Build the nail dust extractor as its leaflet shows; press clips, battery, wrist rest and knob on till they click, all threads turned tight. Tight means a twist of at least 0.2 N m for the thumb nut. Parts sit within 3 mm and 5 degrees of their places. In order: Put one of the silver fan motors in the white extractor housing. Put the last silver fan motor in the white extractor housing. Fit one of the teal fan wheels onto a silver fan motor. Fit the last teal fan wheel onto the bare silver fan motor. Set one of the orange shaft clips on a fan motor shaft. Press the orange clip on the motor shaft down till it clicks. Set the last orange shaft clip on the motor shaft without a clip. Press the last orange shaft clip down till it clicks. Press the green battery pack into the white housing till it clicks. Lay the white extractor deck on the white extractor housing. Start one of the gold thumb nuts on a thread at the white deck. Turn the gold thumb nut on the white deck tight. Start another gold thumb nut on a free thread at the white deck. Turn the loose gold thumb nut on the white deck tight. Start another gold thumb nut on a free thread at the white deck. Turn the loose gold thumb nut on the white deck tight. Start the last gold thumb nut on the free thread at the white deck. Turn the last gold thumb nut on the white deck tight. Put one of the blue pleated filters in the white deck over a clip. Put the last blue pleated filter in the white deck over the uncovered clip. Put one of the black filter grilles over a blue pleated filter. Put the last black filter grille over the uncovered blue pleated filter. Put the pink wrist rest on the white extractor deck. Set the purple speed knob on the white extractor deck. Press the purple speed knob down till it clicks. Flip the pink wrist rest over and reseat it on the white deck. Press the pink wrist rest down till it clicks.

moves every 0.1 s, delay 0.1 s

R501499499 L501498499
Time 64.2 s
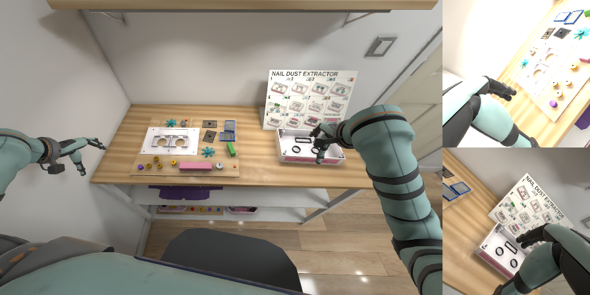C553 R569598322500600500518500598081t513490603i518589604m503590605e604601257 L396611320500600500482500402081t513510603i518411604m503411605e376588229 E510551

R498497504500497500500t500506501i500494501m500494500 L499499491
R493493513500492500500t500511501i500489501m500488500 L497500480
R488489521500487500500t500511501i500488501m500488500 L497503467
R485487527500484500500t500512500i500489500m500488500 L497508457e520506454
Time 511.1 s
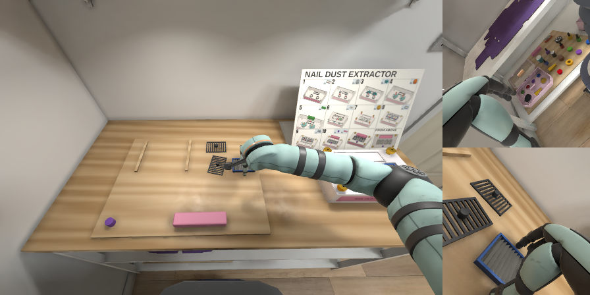C549 R520623337500600500498500600046t513499605i512579605m505536562e591577288 L416711223500600500500500400081t513510603i518411604m503411605e412601169 E500538

Rt500504500i500496500
Ri500495500
Rt500503500
Rt500503500i500496500
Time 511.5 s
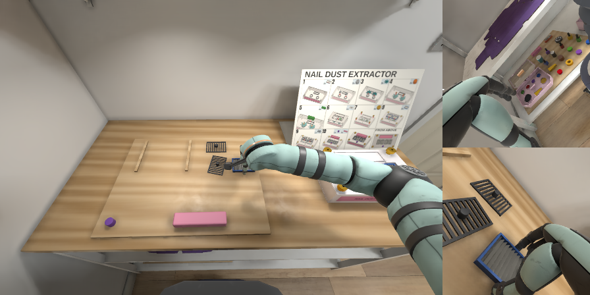C549 R520623337500600500498500600037t513505605i512572605m505536562e591577288 L416711223500600500500500400081t513510603i518411604m503411605e412601169 E500538

Rt500499500i500499500
Rt501505500i501493500
Rt501512499i501487499m500500498
Rt501517499i501484498m500500497
hold
R503494499t500518498i501482498m500500497
R508486498i502483498m500500497
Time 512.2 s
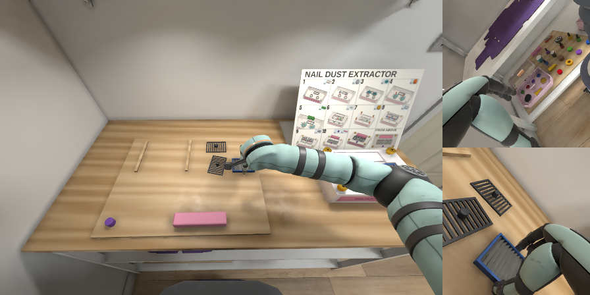C549 R520622337500600500498500600034t513506605i512569605m505536559e591577288 L416711223500600500500500400081t513510603i518411604m503411605e412601169 E500538

R518481496
R530480493m500500497
R540481492
R545484490
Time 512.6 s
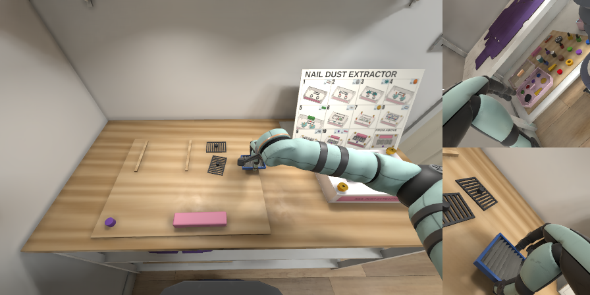C549 R530615335500600500498500600034t512507604i513570605m505536556e598573285 L416711223500600500500500400081t513510603i518411604m503411605e412601169 E500538

R548485490m500501498
R549487490
R549487490
R549487490
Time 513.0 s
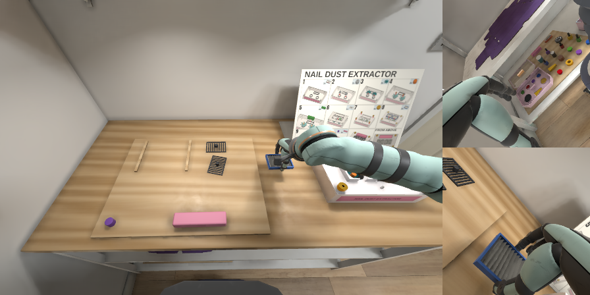C549 R550609331500600500498500600034t512507604i513570605m505537553e615565273 L416711223500600500500500400081t513510603i518411604m503411605e412601169 E500538

R549488491
R549488490
R549487490500501500500
R548487490t502518499
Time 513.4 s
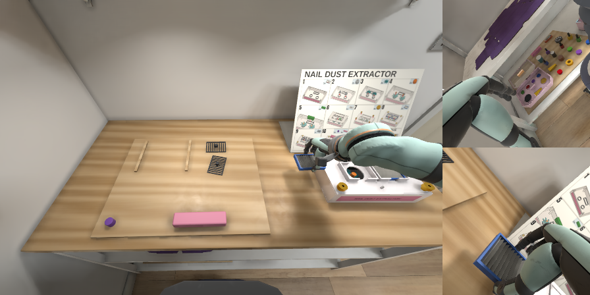C549 R572604327500600500498500600034t512507604i513570605m505537553e627553256 L416711223500600500500500400081t513510603i518411604m503411605e412601169 E500538

R548488490
R549489490
R546491491
R540494492
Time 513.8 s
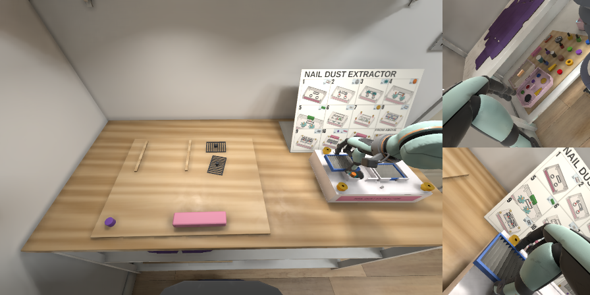C548 R594600323500600500499500600034t513507605i513570605m505537553e631537240 L416711223500600500500500400081t513510603i518411604m503411605e412601169 E500538

R531499494
R521504495
R511506497
hold
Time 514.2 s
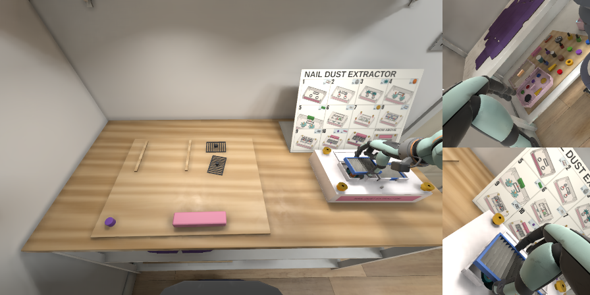C548 R606601320500600500499500600034t513507605i513570605m505537553e630528233 L416711223500600500500500400081t513510603i518411604m503411605e412601169 E500538

R500499499
hold
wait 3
R498499499
hold
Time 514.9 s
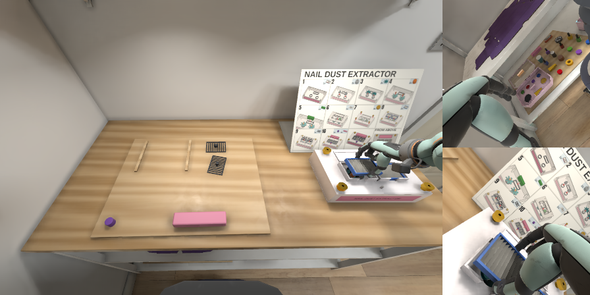C548 R606602320500600500499500600034t513507605i513570605m505537553e630528233 L416711223500600500500500400081t513510603i518411604m503411605e412601169 E500538

hold
hold
R500501500506501503500
R500504500511501506500
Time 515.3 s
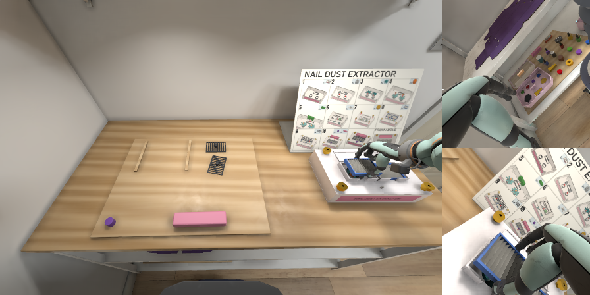C548 R606602320499600501499499600034t513507605i513570605m505537553e630529233 L416711223500600500500500400081t513510603i518411604m503411605e412601169 E500538

R500505499508500505500
R499505499
R501503499
R502500499
